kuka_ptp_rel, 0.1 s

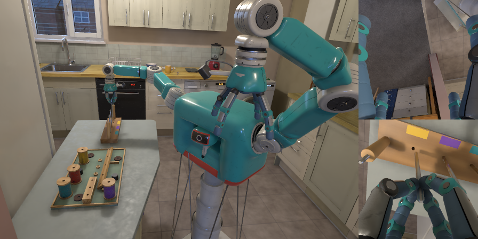R joints 107 127 -112 69 102 -92 -69, 179 -778 188, 0 1 -100, 87 50 0, 1, tips 0 -7 123, 9 0 123, 0 7 123, -6 0 123. L joints 154 71 -117 75 -44 115 -60, 373 339 504, 0 0 -100, 0 -100 0, 126, tips 0 73 123, 73 0 123, 0 -73 123, -73 0 123. Torso joints 427. Base. Camera 783 601 703, -61 -69 -39, -76 64 5

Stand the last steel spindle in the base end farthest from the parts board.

R: PTP_REL {A1 0.13, A2 -0.54, A3 -1.48, A4 -1.58, A5 1.41, A6 0.47, A7 -1.39}
R: GRIP(0.0)
L: PTP_REL {A1 0.00, A2 0.06, A3 -0.01, A4 0.02, A5 -0.02, A6 0.00, A7 -0.03}
